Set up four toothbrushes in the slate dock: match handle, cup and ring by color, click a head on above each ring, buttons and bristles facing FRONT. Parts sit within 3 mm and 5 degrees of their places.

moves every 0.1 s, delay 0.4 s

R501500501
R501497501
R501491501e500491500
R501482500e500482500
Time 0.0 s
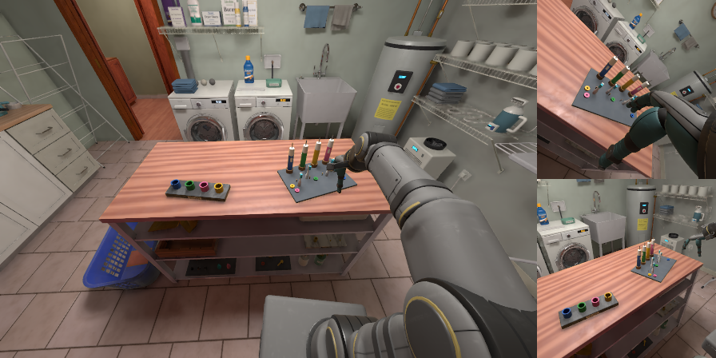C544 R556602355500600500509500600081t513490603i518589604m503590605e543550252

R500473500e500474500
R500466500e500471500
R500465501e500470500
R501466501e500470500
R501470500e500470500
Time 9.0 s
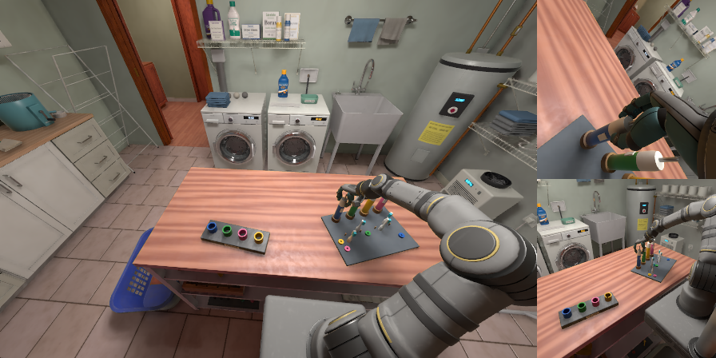C544 R576648369500600500468500595025t513520604i520556606m505557605e577567275

Rt500508499i499496499m500496499
hold
R500498501
R500487501
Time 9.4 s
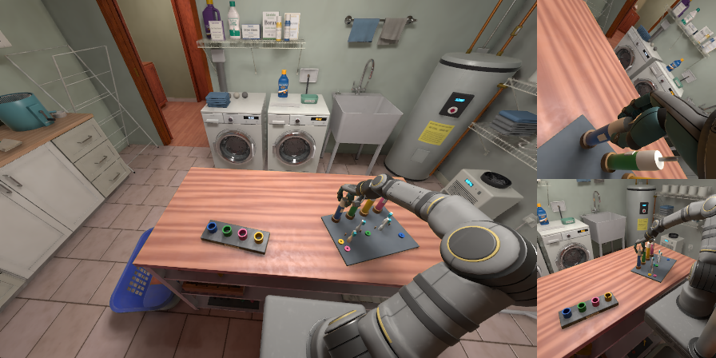C544 R576648369500600500468500595022t513520605i520554606m505555605e577567275

R499474500
R494460499500501500500
R485452498
R469454497500503500500
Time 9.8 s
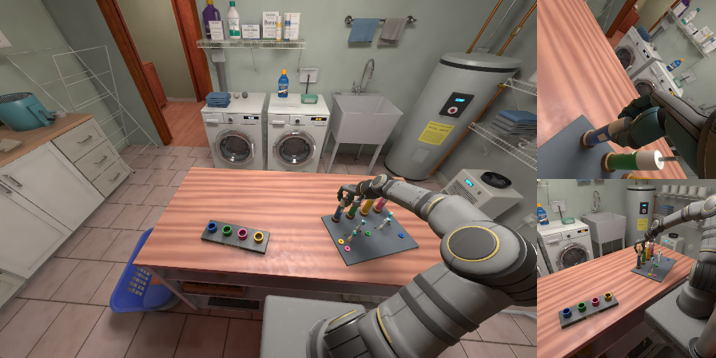C544 R576648369500600500468500595021t513521605i520554606m506555606e577567275

R453460495500503500500
R438469493500504500500
R429476492499504500500
R424482491499504500500
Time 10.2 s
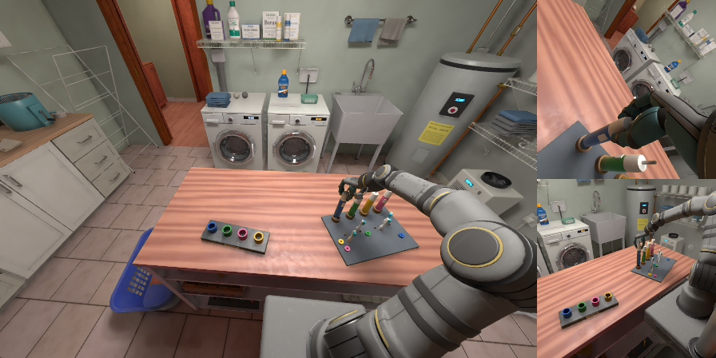C544 R574636369500600501468499595021t513521605i520554606m506555606e573563273

R421486490499504500500
R420488488500504500500
R420489488
R420490488500503501500
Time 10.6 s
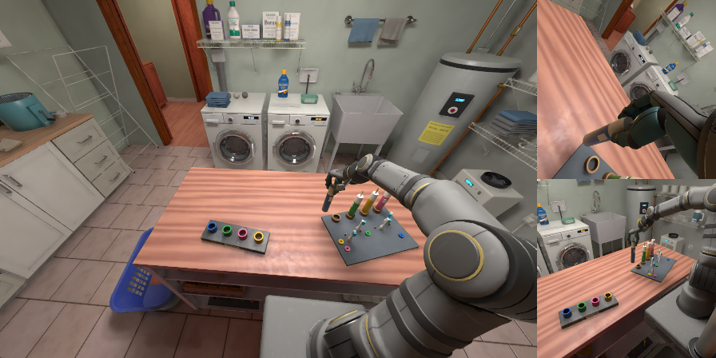C544 R556627367500600501472500596021t513521605i520554606m506555606e560556269

R420491488
R420492489500503501500t501507498
R420493489
R420494490500503500500
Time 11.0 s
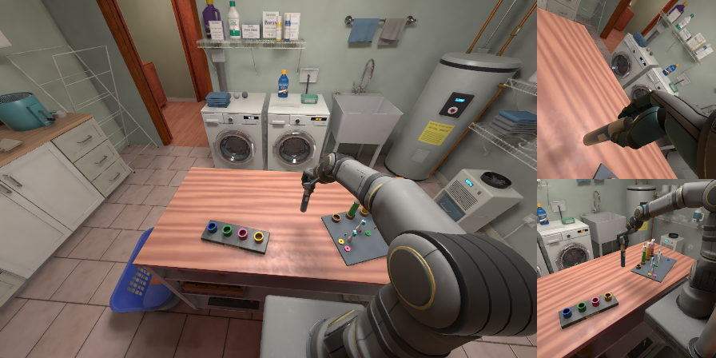C544 R531623363501600500476500597021t513521605i520554606m506555606e544552265

R419495490500503501500
R419497492501503501500
R419501493501503501500
R419504493501503501500
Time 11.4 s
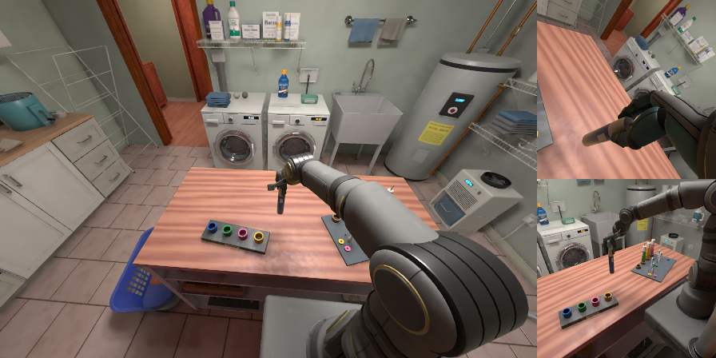C543 R510617362501600500479500598021t513521605i520554606m506555606e541548265

R419508493501504501500
R419512494
R420517495501503500500e456532546
R423522495500503500500e450536541
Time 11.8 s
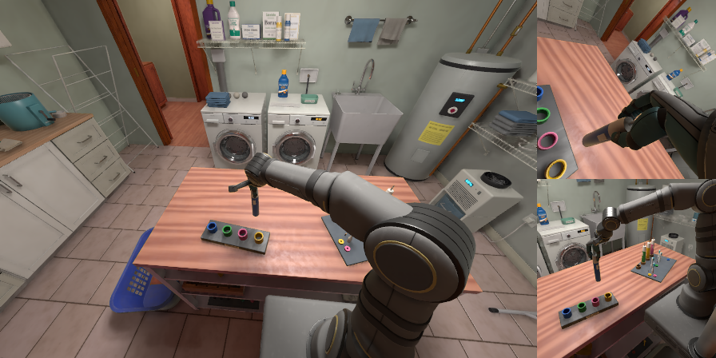C544 R482620357500600499481501598021t513521605i520554606m506555606e541554273

R428525496500503500500e447539533
R442526496500503500500
R458525497
R476518498
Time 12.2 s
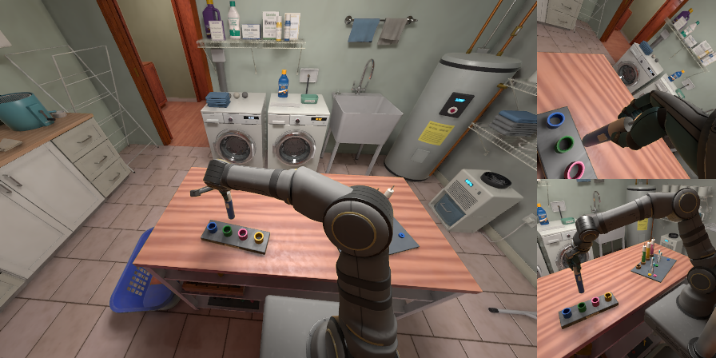C543 R461620358500600500485500599021t513521605i520554606m506555606e535558291

hold
R496503500501500501500
hold
hold
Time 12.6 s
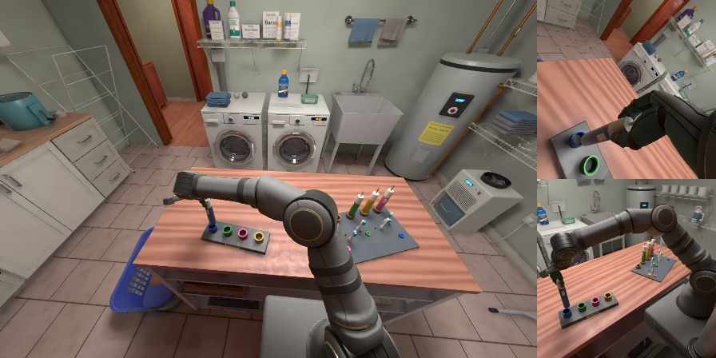C543 R443629357501600499488501599021t513521605i520554606m506555606e521569299

hold
R500500499500500500500
R499502498
R499504498
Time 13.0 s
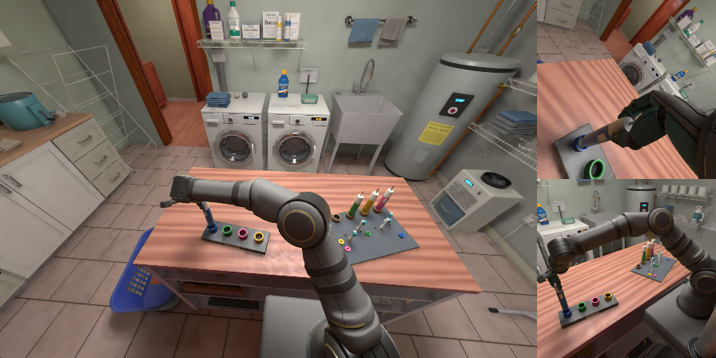C543 R441630357500600500488500599021t513521605i520554606m506555606e518571300

R500506499
R501508499
R501511500
R501517500
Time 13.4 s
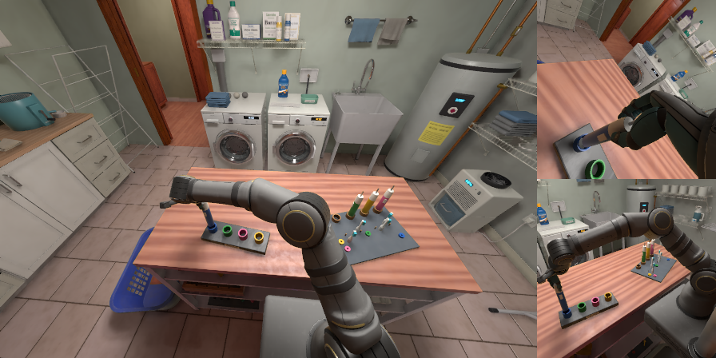C543 R441631357500600500488500599021t513521605i520554606m506555606e518571300

R501522500
R501523500
R501520500
R501513500
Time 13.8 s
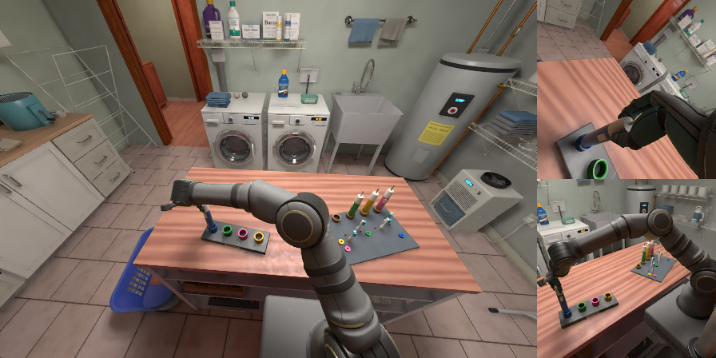C543 R440634357500600500488500599021t513521605i520554606m506555606e518571300

hold
R501502500
hold
hold
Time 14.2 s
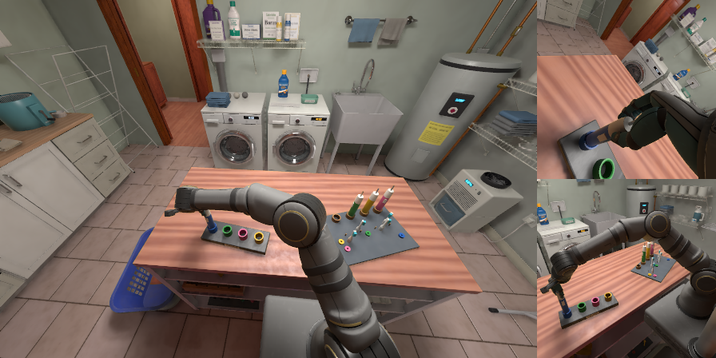C543 R440641357500600500488500599021t513521605i520554606m506555606e517573301

hold
Rt501503499i500498499m500498499
Rt500501500i500500501m500500501
Rt500499500i500501500m500501500
Rt500499500i500502500m500502500
Rt500498500i500503500m500503500
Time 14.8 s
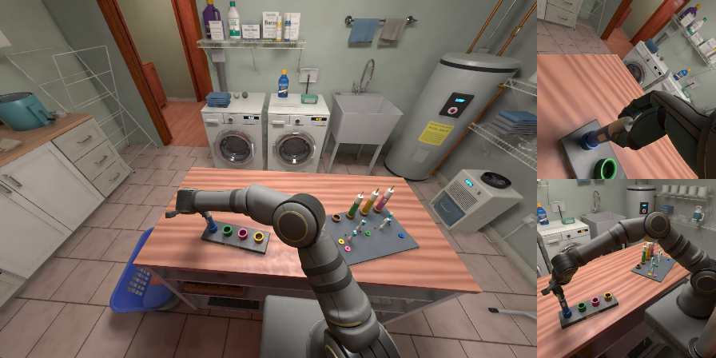C543 R440642357500600500488500599021t513521605i520554606m506555606e516574302

Rt500497500i500503500m500503500
Rt500496500i500506500m500505500
Rt500498500
Rt499500500
Rt500501500
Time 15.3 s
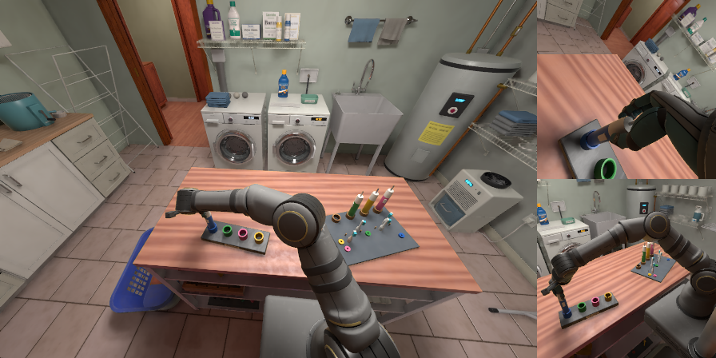C543 R440642357500600500488500599026t513519605i520556606m506557606e516574302

R502492500t500499500i500502500m500502500
R502480501
R507466502
R515456504i500500499
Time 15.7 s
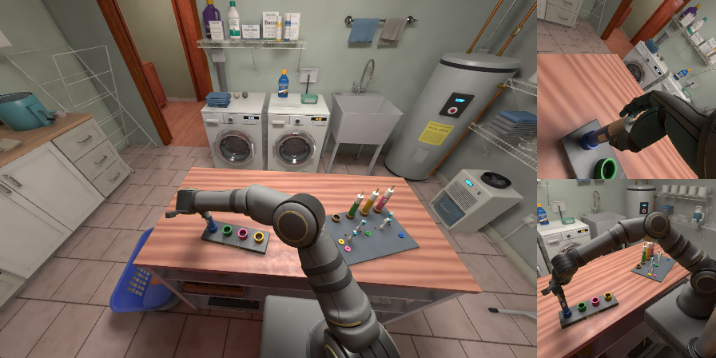C543 R440642357500600500488500599033t513516605i520561606m506562606e516574302

R529456506500501499500e524480492
R544462510e534476490
R558474513500502499500e541474488
R569486516
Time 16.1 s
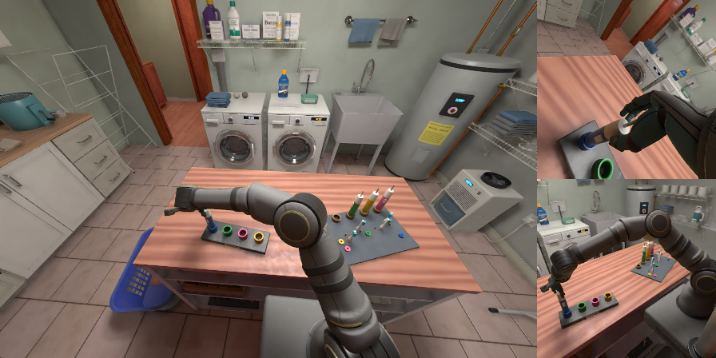C543 R441638357500600500488500599036t513515605i520563606m506563606e517572301

R576497517500502500500
R579505517500502500500
R581510517
R581512517500502500500
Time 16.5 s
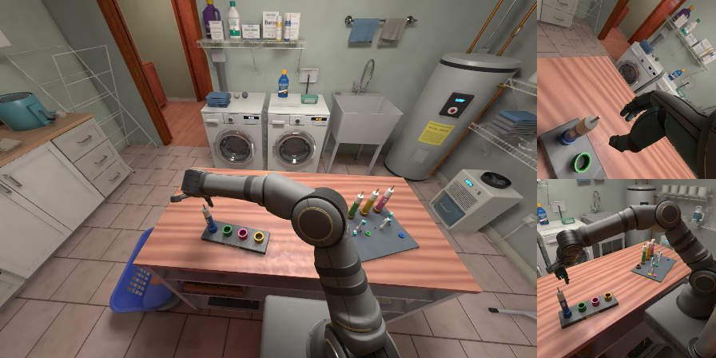C543 R452625359500600500489500599036t513515605i520563605m506564606e526565298

R581512516499502500500
R581511516499503500500e527491480
R582509516e525493482
R582506516500503500500e525495484
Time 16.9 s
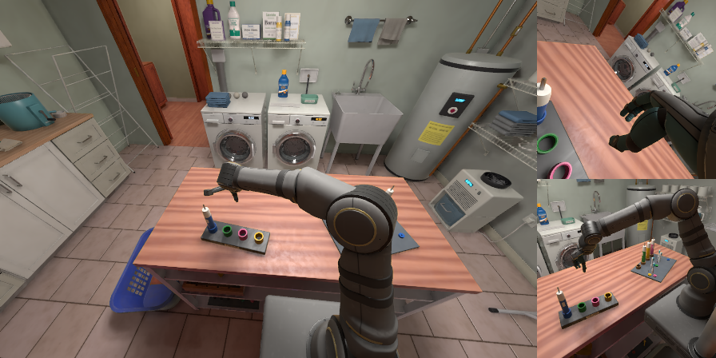C543 R474626365500600501491499600036t513515605i520563605m506564606e539558291

R582504515e524496486
R582501514500502499500e525499488
R582500513500502499500e527501490
R583498513
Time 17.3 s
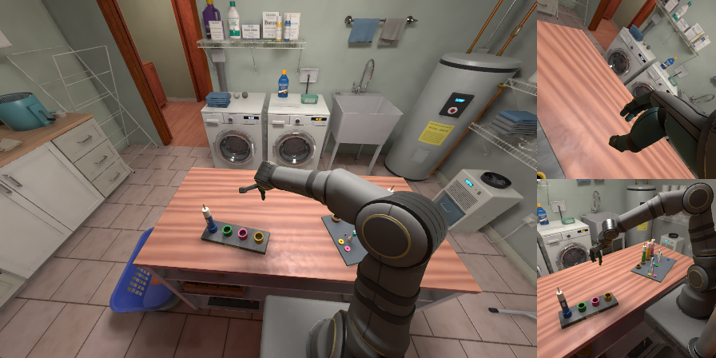C543 R499629369500600500493500600036t513515605i520563605m506564606e547554284

R583496513500502500500
R583495512500502500500
R583495511500503500500
R583495510e540516496
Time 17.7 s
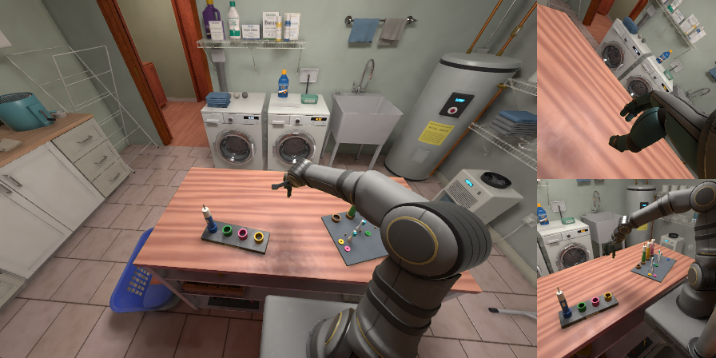C544 R520634371500600500495500600036t513515605i520563605m506564606e552557278

R583495509e541519496
R582495508500502500500e541522497
R583495507
R583496507
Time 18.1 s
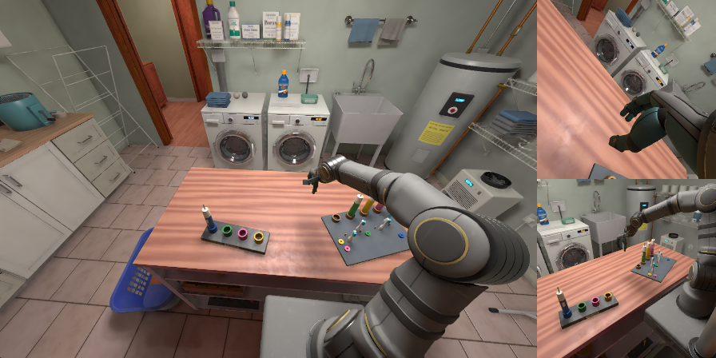C544 R545632375500600500497500600036t513515605i520563605m506564606e562559276

R583497506500502500500
R583498506
R583498505
R582499505500501499500
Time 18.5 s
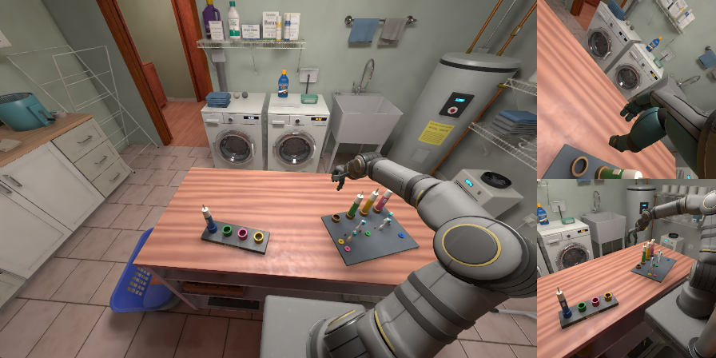C544 R570631378500600500499500600036t513515605i520563605m506564606e574565276

R581501504
R579503503500501499500
R570505503
R557507502
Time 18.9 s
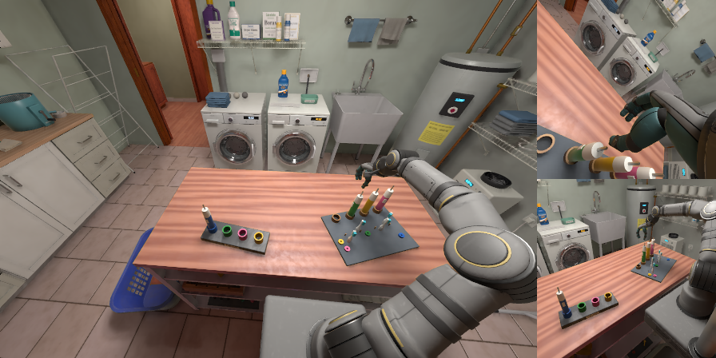C544 R596630380500600500501500600036t513515605i520563605m506564606e584574277

R539508501500501500500
R522506500
hold
R504500500
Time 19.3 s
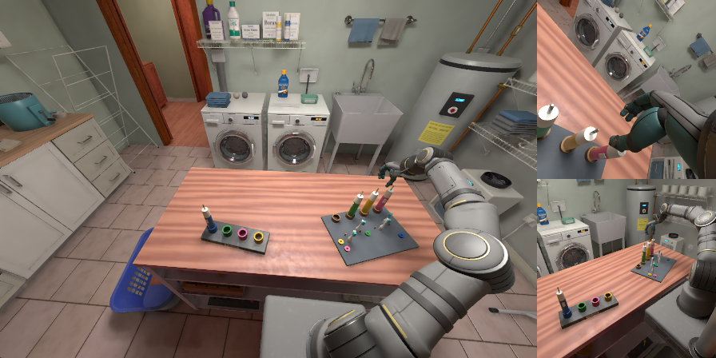C544 R620630381500600500501500600036t513515605i520563605m506564606e590586284

hold
hold
hold
hold
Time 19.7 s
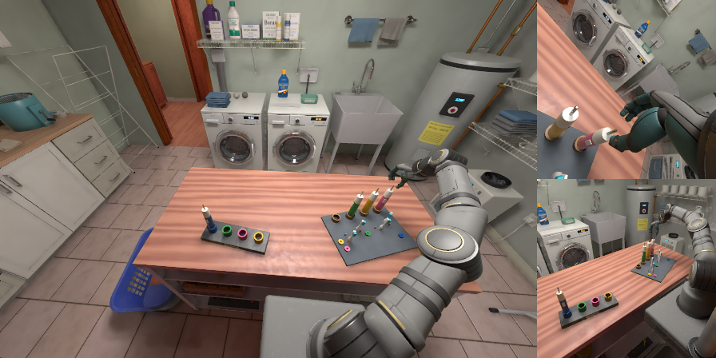C544 R629632381500600500502500600036t513515605i520563605m506564606e590594290

R500508500
R500517500
R501530500
R501537500e509512491
R501538500
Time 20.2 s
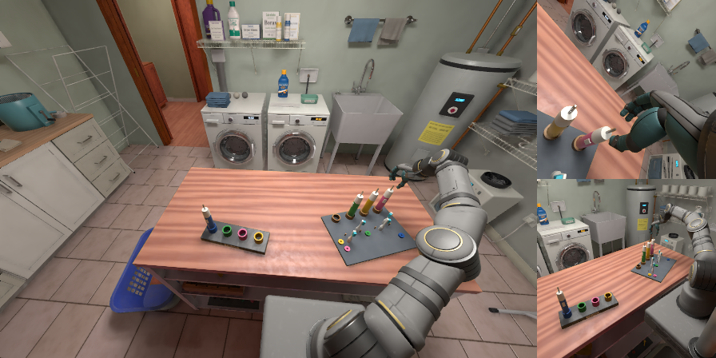C544 R630632381500600500502500600036t513515605i520563605m506564606e590594290

R500533500t500503500i500498500m500496499
R500522500t500506500i500496500m500494499
R499513500m500494500
Rt500505500i500496500m500495500
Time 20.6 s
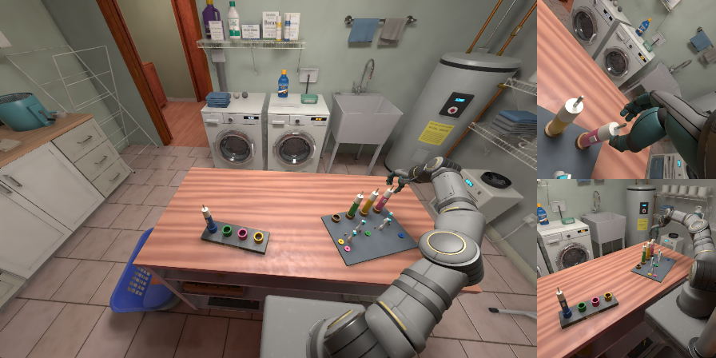C544 R630641381500600500502500600036t513515605i520563605m506564606e591595289

Rt500505500i500496500m500495500
Rt499500500i500496500m500495500
Rt500499500i500496501m499500500
Rt500504499i499500500m500499499
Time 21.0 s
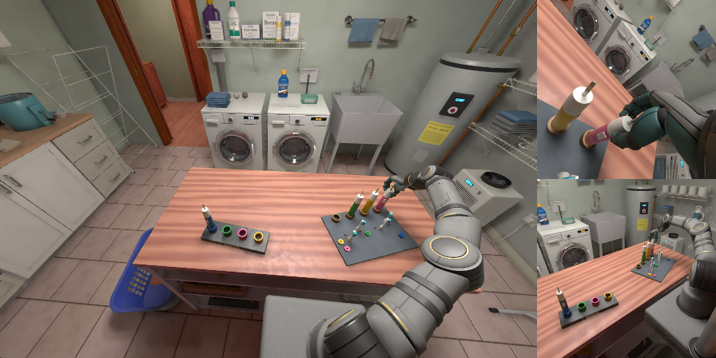C544 R630648381500600500502500600026t513520605i520559605m506558605e593599287

Rt501509498i499500499m500498498
Rt501507498m500498499
Rt500506499m500497500
Rt500504500i500498500
